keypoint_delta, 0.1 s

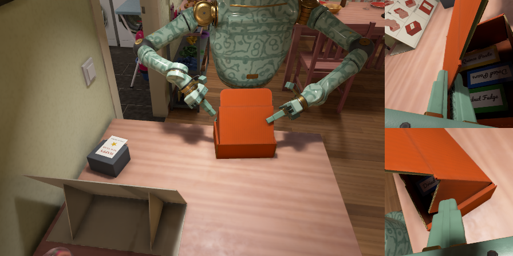R 74 663 926, 66 70 -27, -36 -2 -93, 0. L 299 676 889, -88 38 -29, 2 64 77, 6. Base. Camera 826, -1 63 78, 100 1 0

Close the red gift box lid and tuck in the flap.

R493450510502501507500501498 L500501500499497498499503504 B500500500
